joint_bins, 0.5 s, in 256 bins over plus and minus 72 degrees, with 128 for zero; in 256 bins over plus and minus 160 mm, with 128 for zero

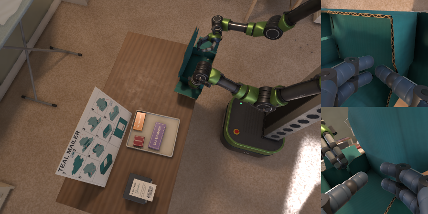R joints 12 18 57 92 -111 -3, 600 -93 91, 52 85 -3, 83 -52 -22, 16, tips 0 -17 146, 12 16 147, -12 16 147. L joints -4 18 92 -2 -100 -94, 595 103 74, 6 -62 -78, 21 77 -60, 2, tips 0 9 145, 12 -9 147, -12 -10 147. Torso joints 631. Base. Camera 602 766 1197, 11 -36 -93, -96 -27 -1

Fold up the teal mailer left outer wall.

128 127 132 114 130 109 40 128 128 128 128 128 128 128 128 128 128 128 128 128 128 128 11 128 129 129 128 128 128 128 128 128 128 128 128 128
